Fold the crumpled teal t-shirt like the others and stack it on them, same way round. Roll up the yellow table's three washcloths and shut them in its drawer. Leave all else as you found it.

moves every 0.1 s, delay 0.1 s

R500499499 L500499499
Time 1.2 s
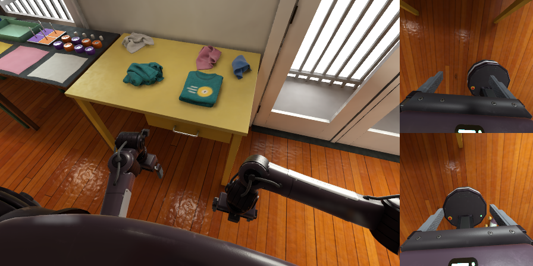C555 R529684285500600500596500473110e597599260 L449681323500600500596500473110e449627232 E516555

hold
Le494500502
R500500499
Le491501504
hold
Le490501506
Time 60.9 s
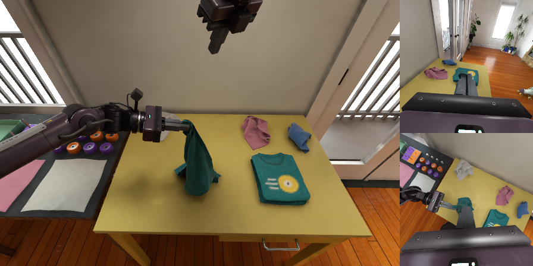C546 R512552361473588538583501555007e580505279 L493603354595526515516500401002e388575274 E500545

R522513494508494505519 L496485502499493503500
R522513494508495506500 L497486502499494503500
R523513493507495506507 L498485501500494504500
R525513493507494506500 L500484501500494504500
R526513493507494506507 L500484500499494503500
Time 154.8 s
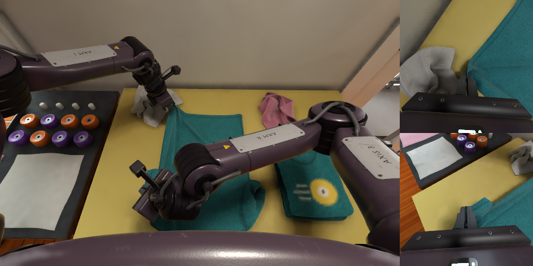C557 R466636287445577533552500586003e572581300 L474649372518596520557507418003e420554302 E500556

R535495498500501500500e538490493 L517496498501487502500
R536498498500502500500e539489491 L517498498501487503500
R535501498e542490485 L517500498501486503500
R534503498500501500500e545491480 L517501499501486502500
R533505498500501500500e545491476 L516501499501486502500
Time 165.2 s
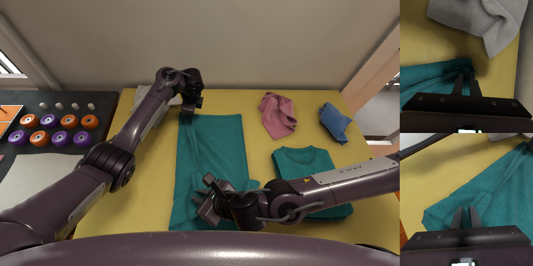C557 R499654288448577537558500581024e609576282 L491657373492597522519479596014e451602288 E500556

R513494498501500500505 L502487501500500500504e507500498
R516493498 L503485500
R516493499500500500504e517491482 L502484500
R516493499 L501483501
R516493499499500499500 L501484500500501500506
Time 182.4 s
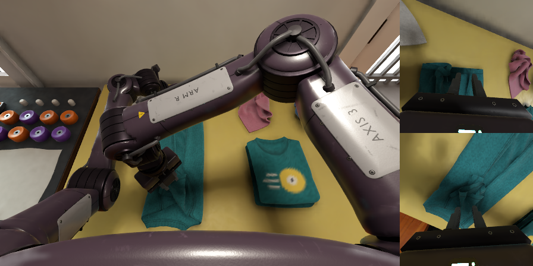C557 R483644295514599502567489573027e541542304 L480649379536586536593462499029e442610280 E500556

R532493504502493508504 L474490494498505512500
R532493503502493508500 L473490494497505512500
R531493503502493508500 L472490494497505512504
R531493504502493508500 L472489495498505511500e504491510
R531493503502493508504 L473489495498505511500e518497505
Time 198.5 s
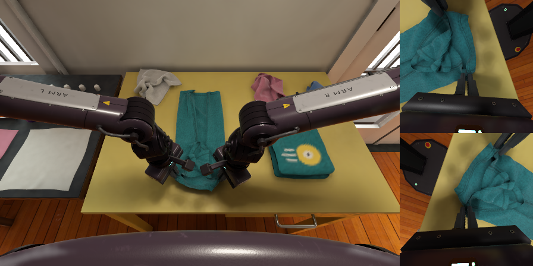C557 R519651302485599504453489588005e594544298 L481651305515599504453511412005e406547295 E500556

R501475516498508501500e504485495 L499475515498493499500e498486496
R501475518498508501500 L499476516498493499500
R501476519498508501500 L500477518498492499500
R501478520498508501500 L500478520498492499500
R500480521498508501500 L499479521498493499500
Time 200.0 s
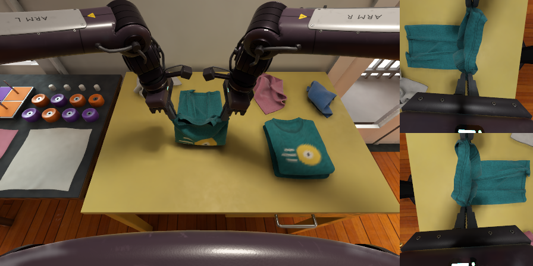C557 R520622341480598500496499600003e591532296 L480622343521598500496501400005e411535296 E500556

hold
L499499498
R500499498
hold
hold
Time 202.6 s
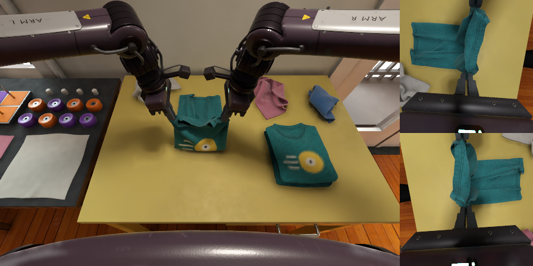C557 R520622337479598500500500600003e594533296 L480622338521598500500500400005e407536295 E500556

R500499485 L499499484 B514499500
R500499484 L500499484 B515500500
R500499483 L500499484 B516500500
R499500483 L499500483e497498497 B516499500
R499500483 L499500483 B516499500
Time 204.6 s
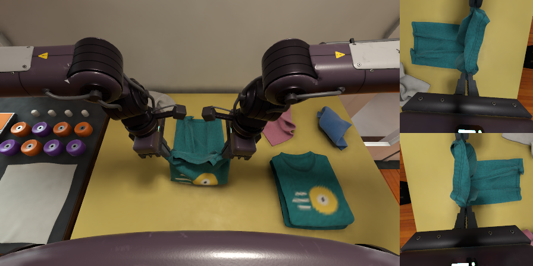C557 R519622306479598500500500600003e603533290 L479622307521598500500500400005e396537286 E500556

R501500494 L500500493 B505500500
R500499495 L500499495 B504500500
R499499496
L500499498 B501500500
hold
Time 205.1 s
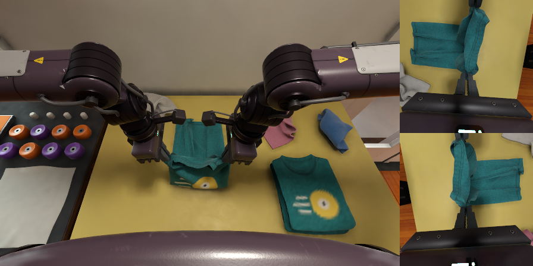C557 R519622304479598500500500600003e603533289 L478622305521598500500500400005e395537285 E500556

hold
R501500514498503500500 L500500514498497500500
R502501529497505500500 L500501528497495501500
R503504536496506499500 L501503534496494501500
R503505535496507499500 L501505533496493501500
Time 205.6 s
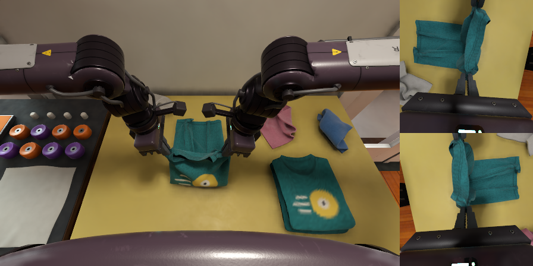C556 R519622311479598498503502600003e602534291 L479622312521598499504498400005e397537287 E500556

R502506533497507499500 L500507531496493501500
R502507531497507499500e485502510 L500507530497494500500e516501512
R502509530497506500500e483504511 L500509529497494500500
R501510530497506500500e484506511 L500510529497494501500
R502513529496507499500e481507512 L500513528497494501500
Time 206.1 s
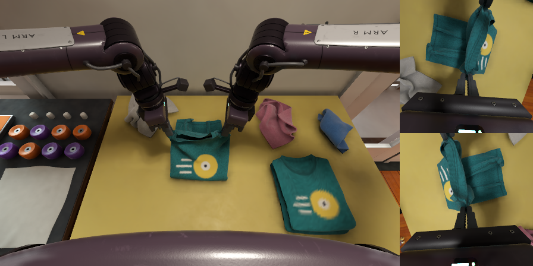C557 R521626329480598493516510598003e595536295 L479627329520598493516490402005e405538293 E500556

R502514528496507499500 L500514527497493501500
R502515525497507500500 L500515524496493501500
R502516523497507500500 L500516522496494500500
R502517522497506499500 L501518521497494500500
R501518521497506499500 L500518520497493501500
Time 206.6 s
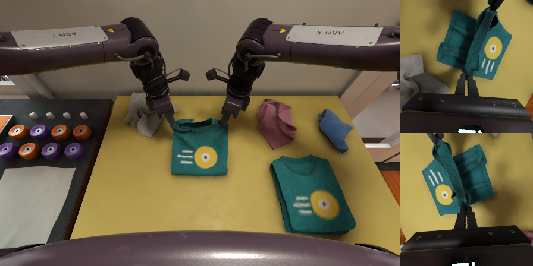C557 R521636346480597488529518594003e582543302 L479636345520597487529482406005e418545301 E500556

R501520518497507499500 L500519518497494501500
R501521516497507499500 L500520516497494501500
R501520514497506500500 L500520513497493501500
R502521512496506500500 L501520511497493500500
R501521509496507499500 L500522509497494500500
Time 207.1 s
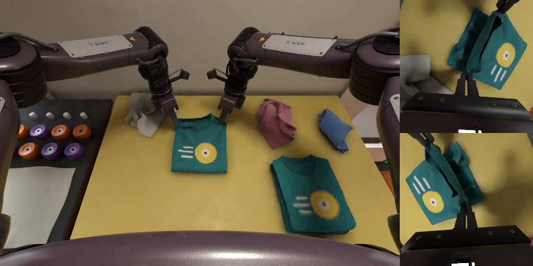C557 R522646355479597484539523589003e572550305 L479646354520596484540476411005e428551304 E500556

R500520507497506499500 L499521507497494501500
R500512503499504500500 L500512503498496501500
hold
R501499498
hold
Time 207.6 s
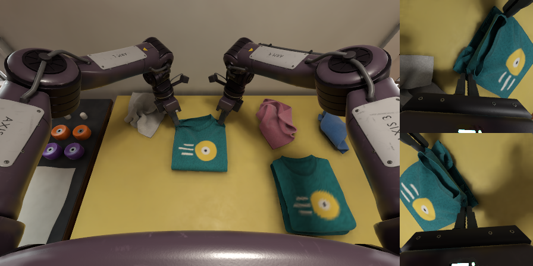C557 R522655359478596481547527584003e564557306 L479655358521596481547473416005e437558305 E500556

hold
hold
hold
R501499497 L500499497
R501498496
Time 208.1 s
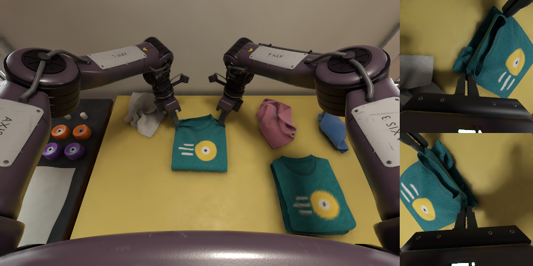C557 R522655359478596481547527584003e564557306 L479655358521596481547473416005e437558306 E500556

hold
hold
hold
hold
R499503498 L498503498
R497506499500500500510 L496506499500500500503
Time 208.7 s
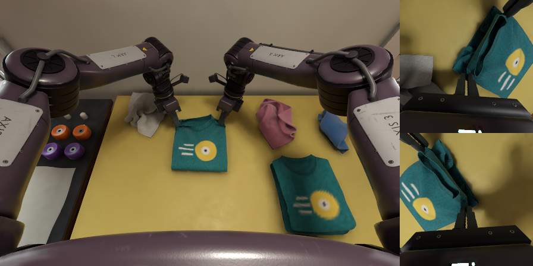C557 R522655359478596481547527584003e564557306 L479655358521596481547473416005e437558306 E500556

R498505499500500500504 L497505499
R500501499500500500507 L499501499500500500506
hold
R501499499500500500508 L500499498500500500505
L499499499
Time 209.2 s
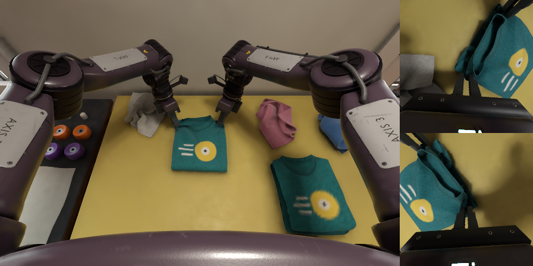C557 R522657359478596481547527584005e562559306 L478657358521596481547472416016e438559306 E500556

R501499499500500500512 L498500500
R503499503 L496500503
R505499508 L495499507500500500503
R506499509 L494499509
R507499509 L494498510
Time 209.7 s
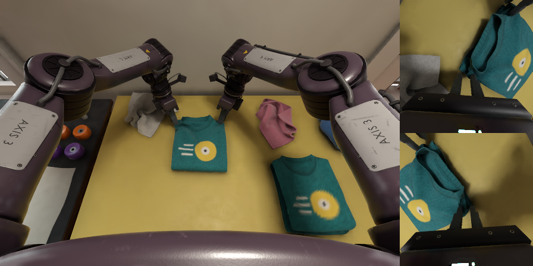C557 R523657363478596481547528584017e556561306 L476657362521596480547472416019e445561306 E500556

R507499509 L494498509
R506498508501501500507 L494498507501499500506
R507497501503503500500 L494497501503497500500
R507493495505504500500 L494493496506497500500
R506488494507504501513 L495488494508497499505
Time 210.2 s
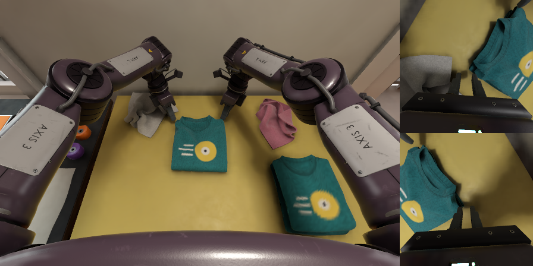C557 R527656367478596485550524583017e558561306 L473656366522596485549476416025e443562305 E500556

R506485494509504501500 L494485494509495498500
R508484494511506501509 L493484495511494498505
R508484494512507502500 L493483496512493498500
R508483494512507502505 L494483496512493498505
R508483495512507502500 L493484496512493498500
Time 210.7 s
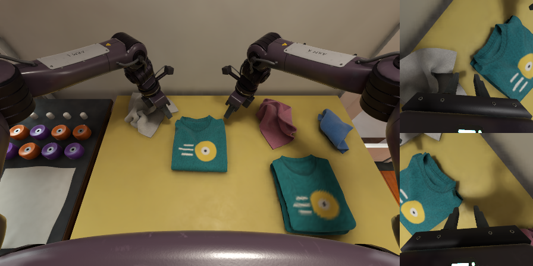C557 R531647365475596508559508580040e588556300 L469647365525596509559492419040e413558299 E500556

R508484495512507502500 L493484496512493498500
R506489496508505501500 L495489496508495498500
R502495498503502501500 L498495497
hold
hold
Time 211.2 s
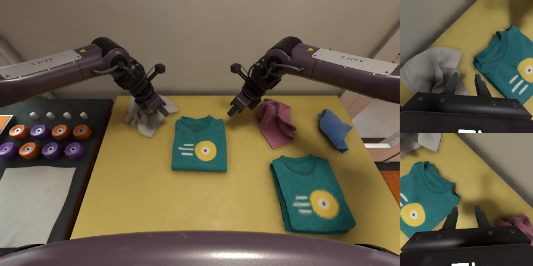C557 R533642365474594522565500576040e598555295 L467643364526594522564500423040e403557293 E500556

hold
hold
hold
R500498498
L500499499
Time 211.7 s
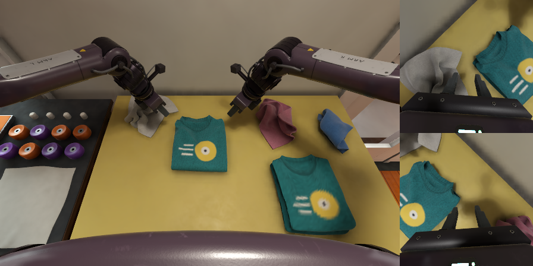C557 R533643364474594522564500576040e599555295 L467643364527594522564500423040e403557293 E500556

hold
hold
R498501495497505500500 L504501495498494500500
R495503492494511501503 L507503492495489499503
R494505491493513501500 L507504490493487499500
R494504491494513501505e491503506 L507504491493487499505
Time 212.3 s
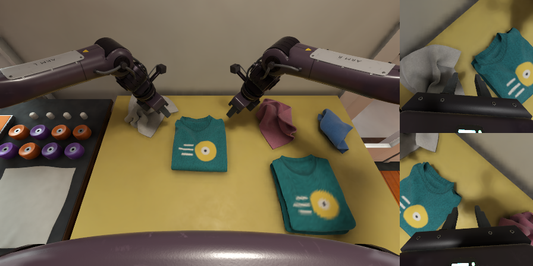C557 R532643363475595519570504571040e597556296 L469643363525595520570496429040e404558294 E500556

R494504491494513501500e492501504 L508504491493487499500
R494504490493513502505 L508504490493487499506
R494504490493514502500 L507504490493487499500
R494505490493513501500 L508504491493487499500
R493503491493513501500 L508504491493487499500
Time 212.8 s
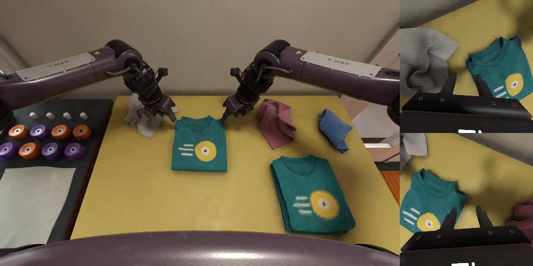C557 R529647357477597512587515547045e594559297 L473646358523597513587486453046e408562296 E500556

R494503491493513501503 L507504490493487499503
R494504490493513501500 L508504490493487499500
R494504491494513501500 L508504490493487499500
R494504491494513501500 L508504491494487499500
R493504490493513501504 L508503491494487499503
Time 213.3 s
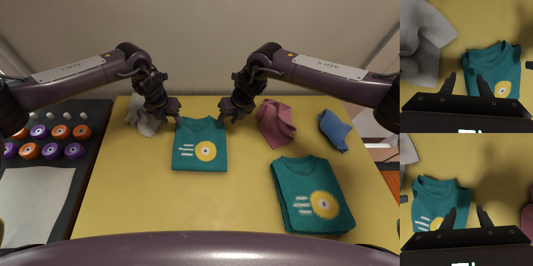C557 R526649354477597506595521524048e592562298 L477649353522597506595480476049e411564297 E500556

R493504491493513502500 L508504490493487499500
R494505491494512501500 L507504491493488499500e508503503
R496506494496507501500 L505506494496493499500
R498508497 L503508498
R499510499500500500500 L501510499
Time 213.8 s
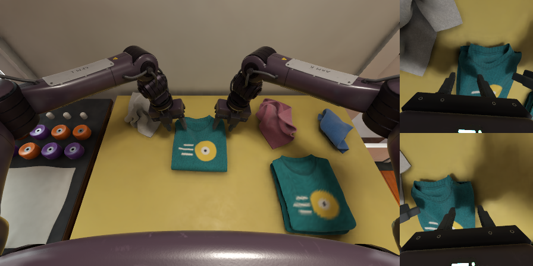C557 R522652350476597500597524500052e589566299 L481652349524597500597476500052e414567298 E500556

R499510499 L501511499
R499510499e494502502 L500510499
R499510499 L501509499
R499509499 L501510499
R500509499 L501510498
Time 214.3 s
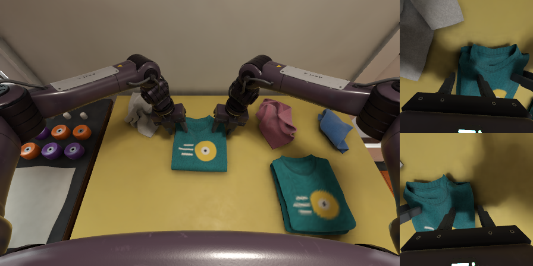C557 R522658350476597500597524500052e588568299 L482658349524597500597476499052e416570298 E500556

R500505499 L501505499
hold
L500499499
hold
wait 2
R499500500
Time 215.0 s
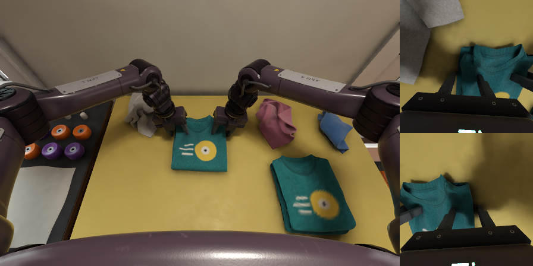C557 R521660350476597500597524500052e587569299 L482660349524597500597476499052e416571298 E500556

L499500500
hold
hold
hold
R501501499 L501500499500499501500
R501501499500500499500
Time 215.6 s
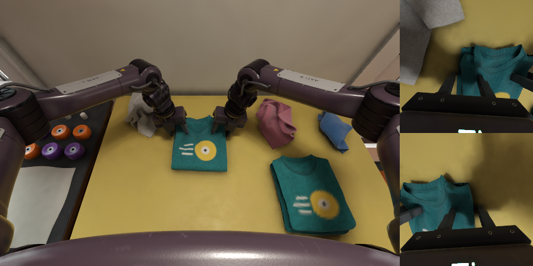C557 R521660350476597500597524500052e587569299 L482661350524597500597476499052e416571298 E500556

R501502499 L500501498
R501503498500501499497 L499502498500500501497
R500503498 L500502498
R499503498500500500494 L501502498500499499494
R499502498500500501500
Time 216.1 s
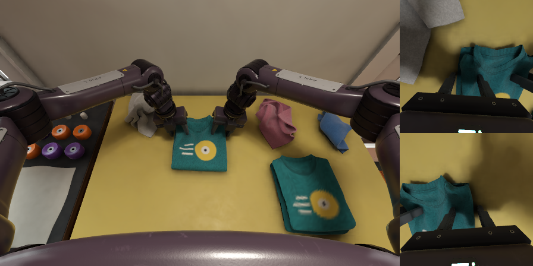C557 R521661350477597500597523500052e586569300 L482661350522597500597478500052e417571299 E500556

R497502498500500502495 L502502498500500499491
R496502498500500503500 L503501499500500498496
R497501499500500503497 L504501499500500497494
R496502499500500503500 L503501499500500497500
R497502499500500503494 L502501499500500497497
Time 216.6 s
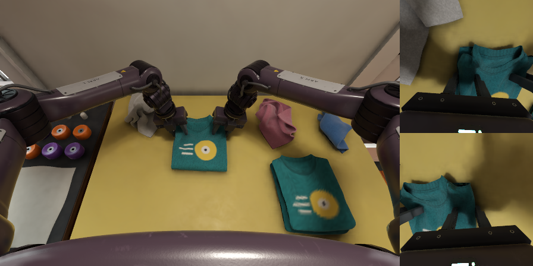C557 R521661350474597500597526500041e587570299 L483661350526597500597474501038e416572298 E500556

R496502499500500504500 L503501499500500496500
R497501499500500504497 L502501499500500496497
R497501499500500504500 L503501499500500496500
R498501499500500504497 L503501499500500496497
R497501499500500505500 L504501499500500496500
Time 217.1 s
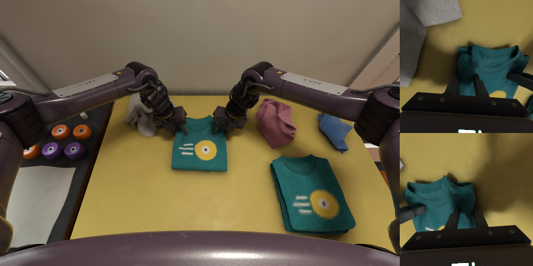C557 R520661350469595500595531500030e589570298 L484661350531595500595469501031e415573297 E500556

R497501499500500505497 L503501499500500495496
R496502499500500505500 L504501499500500495500
R497501499500500505497 L502501499500500495497
R496502499500500506500 L503501499500501494500
R497501499501500506497 L501501499500500494497
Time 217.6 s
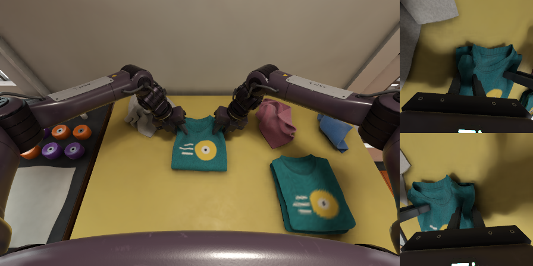C557 R519660350460592500592540499025e592572296 L485660350540592500592460500025e412575295 E500556

R497502499501500506500 L502501499500500494500
R497501499500500506500 L502501499500500494500
R496502499
R496502499500500502500
hold
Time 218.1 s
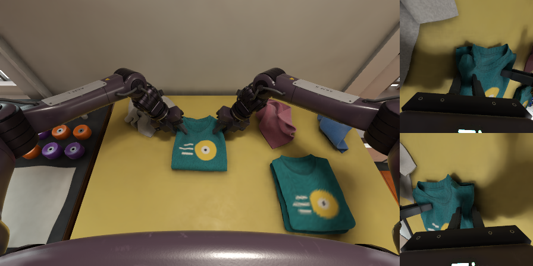C556 R518660350454589500589546500023e594574295 L485660350546589500589454501023e409576294 E500556

hold
R495503499500499504497 L503502499500500497497
R493503498500499506493 L504503499500501495493
R492504498500500507500 L505504499501501494500
R491505498500500507490 L506504499500501494490
L504504500500500496493
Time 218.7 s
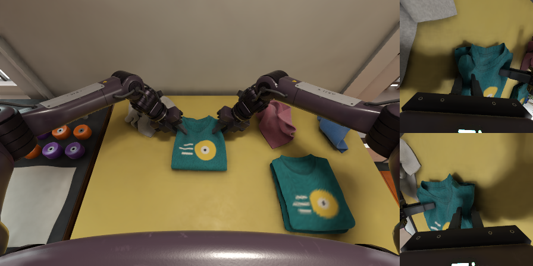C556 R517661350448585500585552500014e595575294 L486661350551586500586449500015e408577293 E500556

R496504500500500502497 L503503500
hold
R497503499500499501494 L502503500500500499493
R497503499501499501494 L502503500500500499493
hold
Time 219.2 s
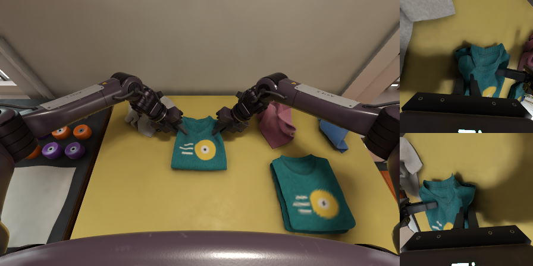C556 R516661350445584500584555501007e595576293 L487661350554584500584446500011e408578292 E500556

hold
hold
hold
hold
R501503499
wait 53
R501498498499501502500 L500498499500500497500
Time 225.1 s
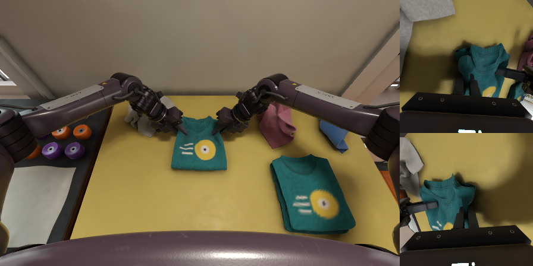C556 R516661350445584500584555501007e596576293 L487661350554584500584446500011e408578292 E500556

R501493498499501505500 L500493498500500494500
R501490498500500507500 L500489498500500492500
R501487497500500508500e508497496 L500487497500500492500e493497496
R501487497500500508500 L499487497500500492500
R501487498500500507500 L499487498501500492500
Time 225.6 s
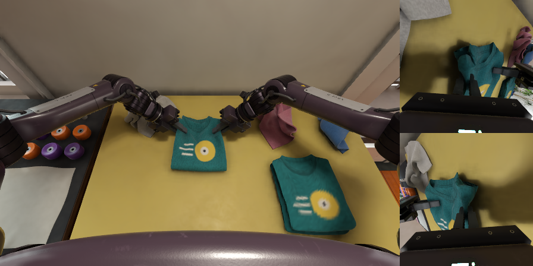C557 R516656349436577500577564500007e599576290 L487656349563577500577437500011e404578289 E500556

R501488498500500507500 L499488498500500492500
R501488498500501508500 L498488498500500492500
R501488498500501508500 L499488498500500491500
R502489498500500507500 L500489498500500492500
R500493499500500505500 L500493498500500495500
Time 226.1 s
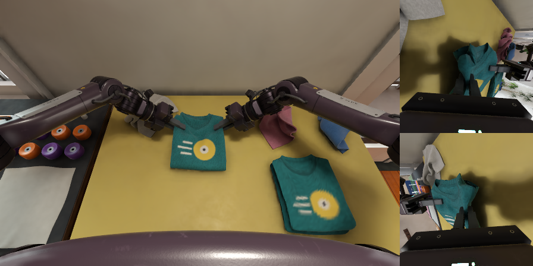C557 R517649348425566500566575499007e605577285 L486649349575566500566425500011e399579284 E500556

R500498499
L500499499
hold
hold
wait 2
R500492493 L500492493
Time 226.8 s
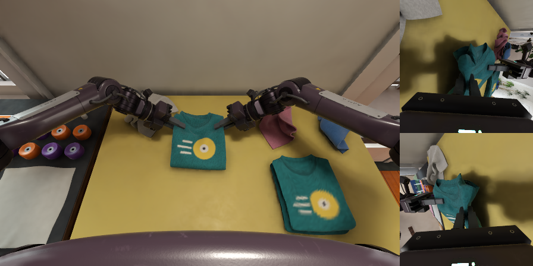C557 R517649348424565500565576499007e605577285 L486649348576565500565424500011e399579284 E500556

R500484487 L499485487
R501481484 L499482484
R501482485 L499482485
R500483486 L500483486
R500483486 L500483487
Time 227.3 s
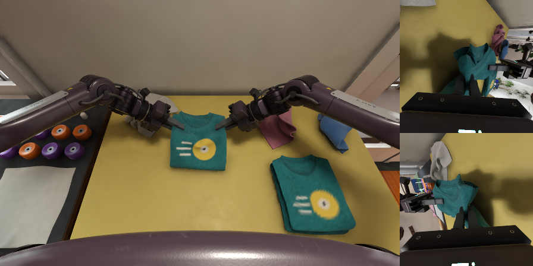C557 R517642343424565500565576499007e610575281 L486642343576565500565424500011e393577280 E500556

R500483486 L499483486
R500482485 L499482485
R500482485 L500482485
R501483486 L500482485
R501482488 L500482488
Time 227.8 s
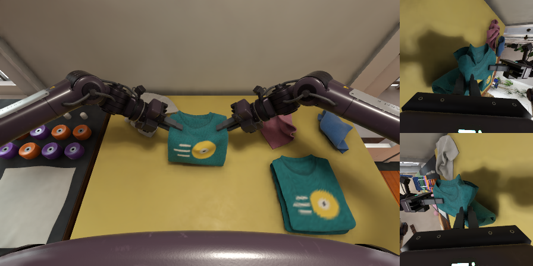C557 R517632335424565500565576499007e617571275 L485632335576565500565424500011e387573274 E500556

R500481490e505491497 L500482490e495491497
R499481491 L500481491
R500481491 L500481491
R500481490 L500481490
R500481490 L500481490
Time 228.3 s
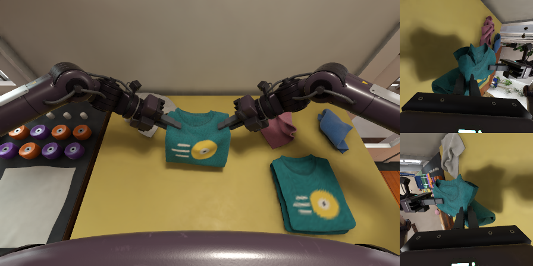C557 R517622330424565500565576499007e620567272 L485622330576565500565424500011e384569271 E500556

R500481490 L500481490
R500483491 L500483491
R500489495 L500489495
hold
R500499499
